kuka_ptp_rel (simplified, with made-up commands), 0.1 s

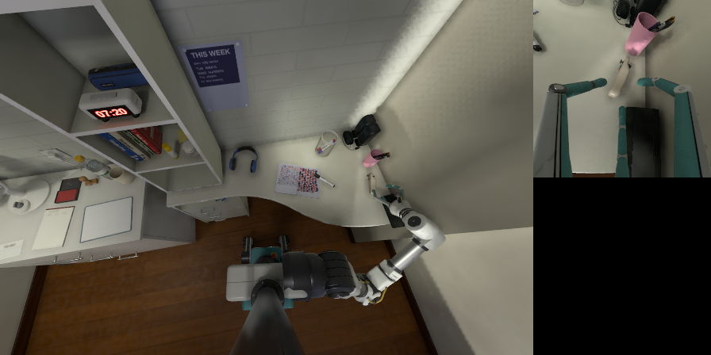R joints -15 31 68 108 -117 85 -119, 393 -642 92, 70 -10 -71, -16 -99 -2, 67, tips 0 -40 200, 34 20 199, -34 20 200. Torso joints 265. Base. Camera 128 -13 1015, 38 -1 -93, -4 -100 -1

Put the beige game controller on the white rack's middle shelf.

PTP_REL {A1 0.60, A2 0.32, A3 -1.24, A4 -1.10, A5 -0.87, A6 -0.55, A7 -0.06}
GRIP(67.5)
